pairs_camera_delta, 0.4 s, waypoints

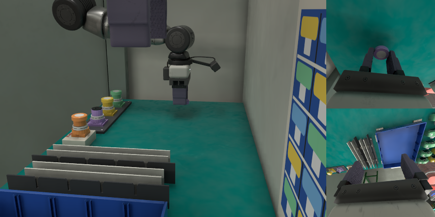R -23 -86 365, 1 96 29, -16 29 -95, 94. L 51 -29 964, 2 96 29, -15 29 -95, 35. Base. Camera 302, -1 -96 -29

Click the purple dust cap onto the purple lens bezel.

R: position x=+0 y=+0 z=+0 rotation rx=+0.0 ry=+0.0 rz=+0.0 | L: position x=-138 y=-1 z=-53 rotation rx=+0.0 ry=-0.1 rz=+0.3 grip=-9 | base forward=+0 left=+0 turn_left=+0.0
